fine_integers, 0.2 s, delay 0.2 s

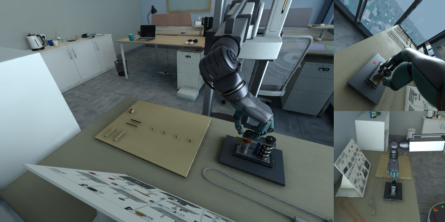R 722 139 112, 5 4 -100, -11 99 4, 28, tips 15 26 122, 24 69 123, 6 69 123, -9 31 78, -18 32 70. Base. Camera 1119 88 443, -70 -40 -59, -46 89 -6
72153,13877,11191,-1694,30880,600,2755,1469,2624,12222,2392,6902,12283,588,6857,12255,-876,3130,7782,-1832,3193,6989,0,0,0

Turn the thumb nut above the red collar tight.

72221,13879,11214,-3492,30936,733,1408,1475,3519,12227,2395,6236,12289,587,6194,12260,-857,3066,7661,-1816,3186,7041,10,-7,-2
